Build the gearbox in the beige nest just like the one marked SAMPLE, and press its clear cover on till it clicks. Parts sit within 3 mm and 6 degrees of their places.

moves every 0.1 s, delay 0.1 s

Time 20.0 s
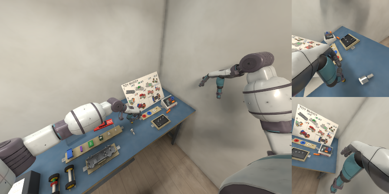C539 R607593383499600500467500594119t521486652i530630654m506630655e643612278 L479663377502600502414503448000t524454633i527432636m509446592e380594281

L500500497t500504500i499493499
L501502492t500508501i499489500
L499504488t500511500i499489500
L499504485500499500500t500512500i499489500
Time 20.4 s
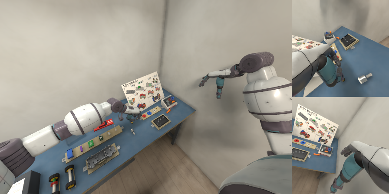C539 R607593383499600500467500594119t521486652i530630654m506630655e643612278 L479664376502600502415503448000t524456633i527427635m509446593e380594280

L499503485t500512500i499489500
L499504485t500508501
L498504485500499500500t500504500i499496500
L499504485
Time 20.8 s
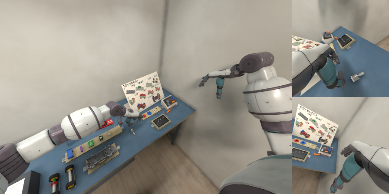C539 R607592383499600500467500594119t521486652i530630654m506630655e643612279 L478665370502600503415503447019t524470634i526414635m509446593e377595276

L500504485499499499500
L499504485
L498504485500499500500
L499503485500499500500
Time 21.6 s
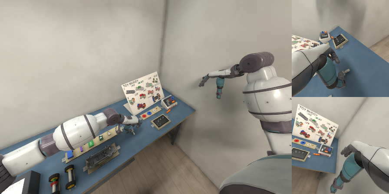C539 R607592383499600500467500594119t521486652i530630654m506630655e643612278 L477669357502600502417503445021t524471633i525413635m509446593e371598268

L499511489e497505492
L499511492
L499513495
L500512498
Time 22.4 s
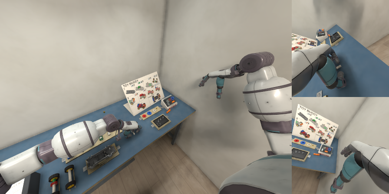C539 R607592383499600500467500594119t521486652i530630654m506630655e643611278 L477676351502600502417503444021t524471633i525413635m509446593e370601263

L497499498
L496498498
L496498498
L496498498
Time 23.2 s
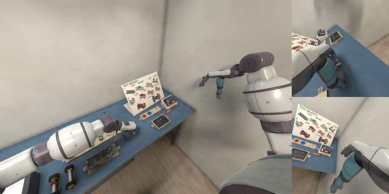C539 R607592383499600500467500594119t521486652i530630654m506630655e643612278 L474675350502600502417503444021t524471633i525413635m509446593e368600261

L497498497
L496499498
L496499498
L496499498
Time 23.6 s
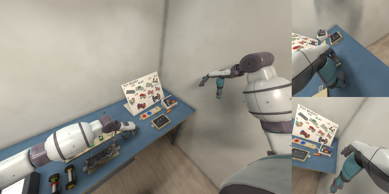C539 R607592383499600500467500594119t521486652i530630654m506630655e643612278 L472674349502600502417503444021t524471633i525413635m509446593e366599260

L497499498
L497499498
L498500498
hold
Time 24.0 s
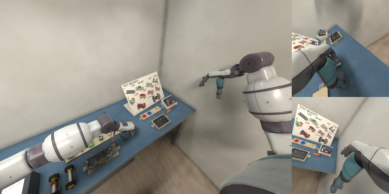C539 R607592383499600500467500594119t521486652i530630654m506630655e643612278 L471674348502600502417503444021t524471633i525413635m509446593e365599259

hold
hold
hold
hold
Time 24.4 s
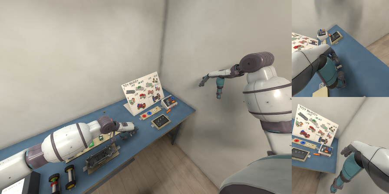C539 R607592383499600500467500594119t521486652i530630654m506630655e643612278 L471674348502600502417503444021t524471633i525413635m509446593e365599258

L504502503500499499500t500498500i500502500
L506503505i500501500
L504505504t500497499i500502499m500500498
L500504501t500499500i500501500m499500500
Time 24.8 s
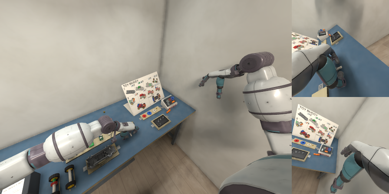C539 R607592383500600500467500594119t521486652i530630654m506630655e643611278 L472674349503600502418504443019t524469633i525414635m509446593e367600260

L497503497t500497500i501504500
L496501495t500499500i500501500m499500500
L495501495t500501500i500501500m501500500
L495500495m501500500
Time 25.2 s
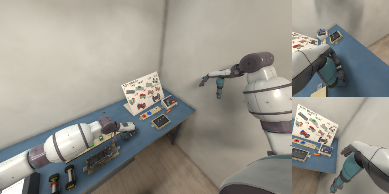C539 R607592383499600500467500594119t521486652i530630654m506630655e643611278 L471675348503600502418504443015t524467633i526417635m508446593e366600258

L495500496t500499500i500503500m501500499
L496500497t500499500i500501500m500500501
L495501497m499500500
L494500497t500497499i500502499m500500498
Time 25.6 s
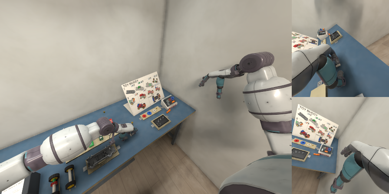C539 R607592383499600500467500594119t521486652i530630654m506630655e643612278 L469676346503600502418504443015t524467633i526418635m509446592e365599256

L493500498t500501500i500500501m500500501
L494500498t500498500i500502500m500500499
L494500499t500500501i500499501m500500501e496495499
L494500499
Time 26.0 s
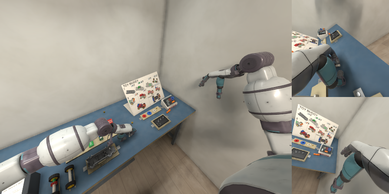C539 R607592383499600500467500594119t521486652i530630654m506630655e643612278 L467676345503600502418504443014t524467633i526418635m509446592e363599255

L494500500i500499500m500500501
L494500500
L493500502
L494499502
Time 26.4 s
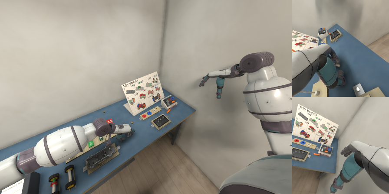C539 R607592383499600500467500594119t521486652i530630654m506630655e643611278 L464676345503600502418504443014t524466634i526418635m509446593e362597254

L497496500
L501490498
L503485499500497500500
L504482501500492500500
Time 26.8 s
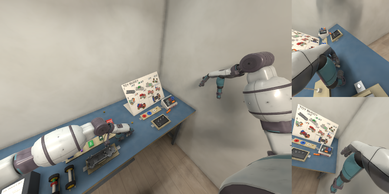C539 R607592383499600500467500594119t521486652i530630654m506630655e643611278 L463673345503600502418504443014t524466634i526418635m509446593e360596253

L506487502499483500500
L508492503499474500500
L509497503500468500500
L508497504501466500500
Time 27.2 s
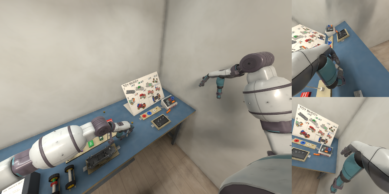C539 R607592383499600500467500594119t521486652i530630654m506630655e643611278 L466668346503600501437503422014t524466634i526418635m509446593e363603250

L508498504501466501500
L508499504501467501500e527534499
L508500504501467501500e530532503
L508500504500467501500e534531507
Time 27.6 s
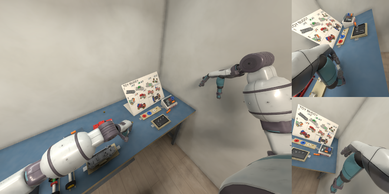C539 R607592383499600500467500594119t521486652i530630654m506630655e643611279 L468667348502600503474503403014t524466634i526418635m509446593e370613248

L508500504500466501500e539531510
L508500504500466502500e542529513
L509500503500467502500e544527516
L509500504500467502500e546525517
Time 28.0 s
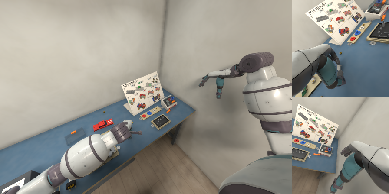C539 R607593383500600500467500594119t521486652i530630654m506630655e643612279 L471667350501600503527503404014t524466634i526418635m509446593e389628253

L509499504499467502500e549523518
L510499504499468502500e549518519
L510500504499477502500
L508500503499486502500
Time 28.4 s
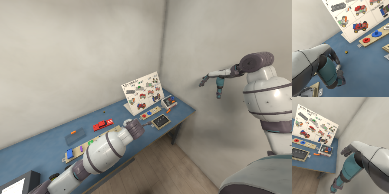C539 R607592383500600500467500594119t521486652i530630654m506630655e643611278 L474667351500600503563502423014t524466634i526418635m509446593e403635258

L504500502
L502500500500498501500
hold
hold
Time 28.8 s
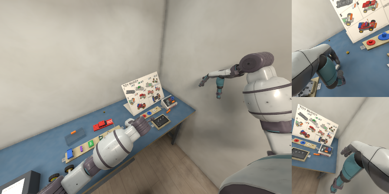C539 R607593383500600500467500594119t521486652i530630654m506630655e643612278 L476666352498600502573503431014t524466634i526418635m509446593e410637261

hold
hold
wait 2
L498500502500495500500
L497501503500490500500
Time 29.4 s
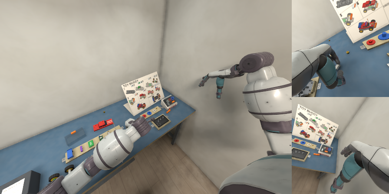C539 R607592383499600500467500594119t521486652i530630654m506630655e643612278 L476666352498600502573503432014t524466634i526418635m509446593e410637261

L498501503500489500500
L498500502500491500500
L503497504501494500500e524513494
L505496505502495500500e554532475
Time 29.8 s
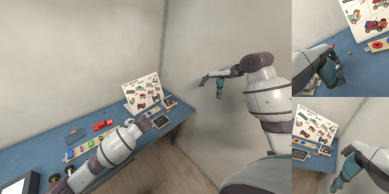C539 R607593383499600500467500594119t521486652i530630654m506630655e643612278 L475667353498600502582503443014t524466634i526418635m509446593e415638261

L499501500500492501500e575541460
L493504497499487502500e565529469
L493503499500484502500e557515483
L495501503501482502500e559509489
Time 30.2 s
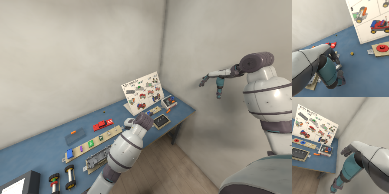C539 R607592383499600500467500594119t521486652i530630654m506630655e643612279 L474666354498600501590502457014t524466634i526418635m509446593e444652249

L496503503500482501500e561505491
L497502502500485502500e549501495
L497501502500488502500e535498499
hold
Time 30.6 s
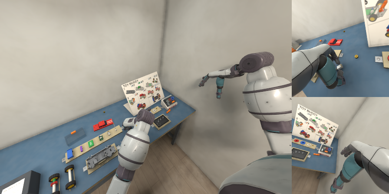C539 R607593383500600500467500594119t521486652i530630654m506630655e643612278 L473667354498600500597502478014t524466634i526418635m509446593e465653247

hold
hold
hold
hold
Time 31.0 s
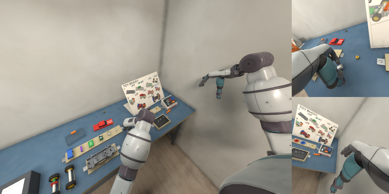C539 R607593383500600500467500594119t521486652i530630654m506630655e643612278 L473667355497600500598503479014t524466634i526418635m509446593e466653247

hold
L500500500500499500500
hold
hold
L496501499
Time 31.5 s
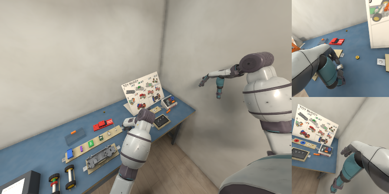C539 R607593383499600500467500594119t521486652i530630654m506630655e643612278 L473667355497600500598503480014t524466634i526418635m509446593e466653247

L491503498
L485507497e482503496
L483511496501499500500e474503496
L486514497e474502497
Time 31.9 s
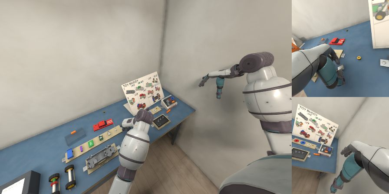C539 R607593383499600500467500594119t521486652i530630654m506630655e643612278 L468669354497600501598504480014t524466634i526418635m509446593e460654245

L494515499500500500500e479501499
L498512500e484500502
L500509500e489500501
Le495500501
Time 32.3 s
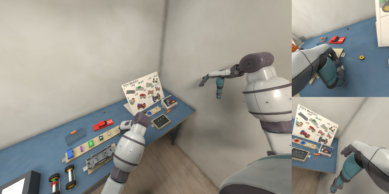C539 R607593383500600500467500594119t521486652i530630654m506630655e643612278 L466675353496600501598504481014t524466634i526418635m509446593e453654245

L500501500
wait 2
Lt500498500i500502500
L500501500t500495500i501505500
hold
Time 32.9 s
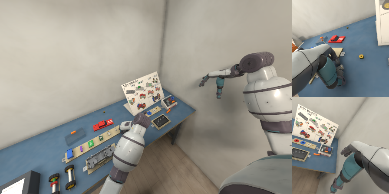C539 R607592383499600500467500594119t521486652i530630654m506630655e643611278 L466675353496600501598504481012t524465634i526418635m509446593e452654245

L500501500i501505500
Li500505500
Li500505500
Lt500503500i499500500
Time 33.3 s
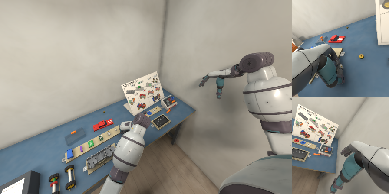C539 R607592383499600500467500594119t521486652i530630654m506630655e643611278 L466675353496600501598504481006t524461634i527424635m509446593e453654245

Lt500500499i500501499m500500499
Lt500498498i500501498m500501496
Lt500496498i501504498
Lt500497499m500500496
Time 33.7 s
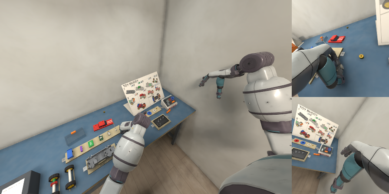C539 R607592383500600500467500594119t521486652i530630654m506630655e643611278 L466675353496600501598504481006t524462633i527425635m509446592e453654245

Li500503500m500500496
Lm500500496
Lt500497499m500500496
Li501504499m500500496
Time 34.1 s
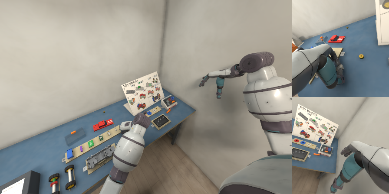C539 R607592383499600500467500594119t521486652i530630654m506630655e643611278 L466675353496600501598504481005t524461633i527426635m509446586e453654245

hold
Lt501496499m500499497
L500499500
L500495500e505500499
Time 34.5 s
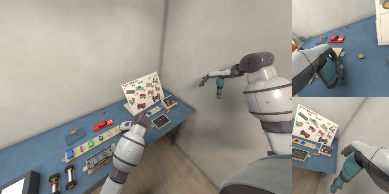C539 R607592383500600500467500594119t521486652i530630654m506630655e643611278 L466675353496600501598504481004t524461633i527427635m509446582e453654245

L501490500e511500499
L507482502500504500500e512499501
L514477503500509500500
L522479506500518501500e481496510
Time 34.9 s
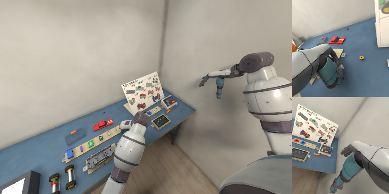C539 R607593383499600500467500594119t521486652i530630654m506630655e643612278 L468670354497600501597503477004t524461633i527427635m509445581e456653246

L527486508500527501500e464495511
L527492508500532500500e461495508
L527494507500533499500e464494505
L527497507500534499500e467495503
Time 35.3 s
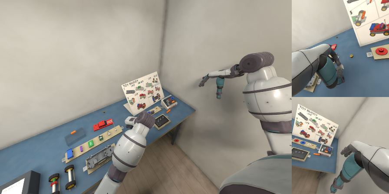C539 R607592383500600500467500594119t521486652i530630654m506630655e643611278 L479664357496600502582505443004t524461633i527427635m509445581e442651250

L527498508501534499500e471495501
L527500507500534498500e474495501
L527499508500534498500e475493503
L527500507501534498500e475492505
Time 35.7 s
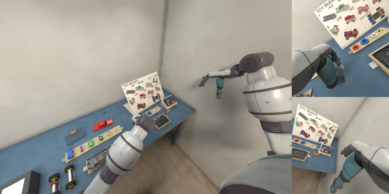C539 R607592383499600500467500594119t521486652i530630654m506630655e643612278 L488664360497600504551505414004t524461633i527427635m509445581e434649251

L527500507501534498500
L526500508500534498500
L526500508500535498500
L527500508500535498500
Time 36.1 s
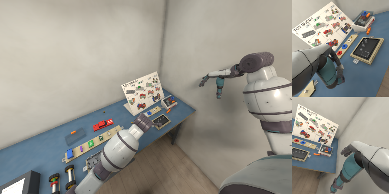C539 R607592383500600500467500594119t521486652i530630654m506630655e643611279 L501664363499600504499504400004t524461633i527427635m509445581e423644257

L527500508501534498500e480481521
L526501508500534498500
L526501509500534498500
L529501510500532497500
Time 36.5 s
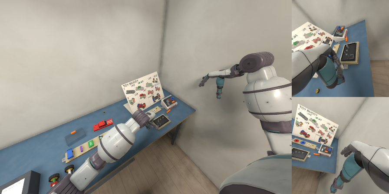C539 R607592383500600500467500594119t521486652i530630654m506630655e643611278 L513664366501600504452504413004t524461633i527427635m509445581e417635267

L531502510499528497500
L529504509499520498500
L523506507500512499500
L514507504500505499500
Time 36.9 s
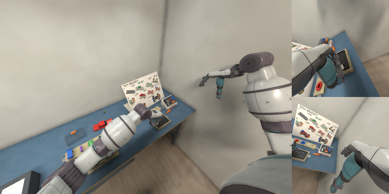C539 R607592383500600500467500594119t521486652i530630654m506630655e643611278 L525665370504600503425505434004t524461633i527427635m509445581e420629277

L506507502
L502505500
L500502499500500499500
L500500500
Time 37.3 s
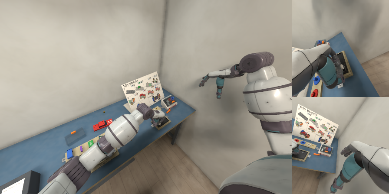C539 R607592383500600500467500594119t521486652i530630654m506630655e643611278 L527668371505600503423505436004t524461633i527427635m509445581e422629277

hold
hold
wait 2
L500500500501500500500
L501502501502500500500
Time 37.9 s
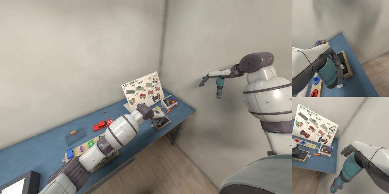C539 R607592383499600500467500594119t521486652i530630654m506630655e643612278 L527668371505600503423506436004t524461633i527427635m509445581e422630277

L501503502503499500500
L501503503503499500500
L501504502503499500500
L501505501
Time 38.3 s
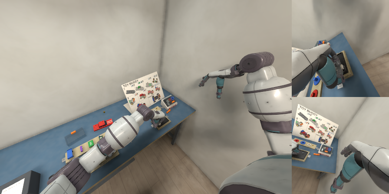C539 R607592383499600500467500594119t521486652i530630654m506630655e643612278 L528669371505600506424508436004t524461633i527427635m509445581e422630276

L501506500
L500505500
L500505500
L500500500
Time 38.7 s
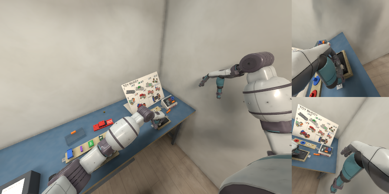C539 R607592383500600500467500594119t521486652i530630654m506630655e643612279 L528671372505600508424509436004t524461632i527427635m509445581e422631275

hold
hold
L500500500
hold
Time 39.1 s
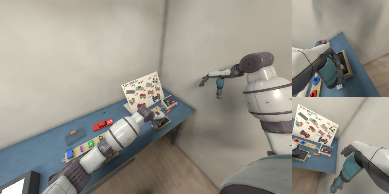C539 R607592383499600500467500594119t521486652i530630654m506630655e643612278 L528670372505600508424509436004t524461633i527427636m509445581e422631275

hold
L500497500
L500494499499500501500
hold
L500498500
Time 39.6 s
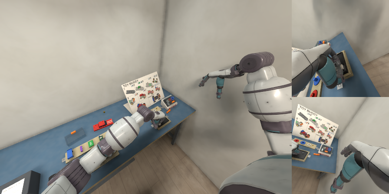C539 R607592383499600500467500594119t521486652i530630654m506630655e643611278 L528669372504600507424508436004t524461633i527427636m509445581e422631276

hold
hold
hold
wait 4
L500500500501499499500
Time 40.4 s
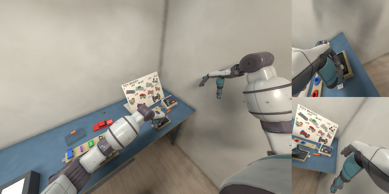C539 R607592383499600500467500594119t521486652i530630654m506630655e643612278 L528669372504600507424508436004t524461633i527427636m509445581e422631276

L500501500
L500503500501500499500
L500505500
L500506500501500499500
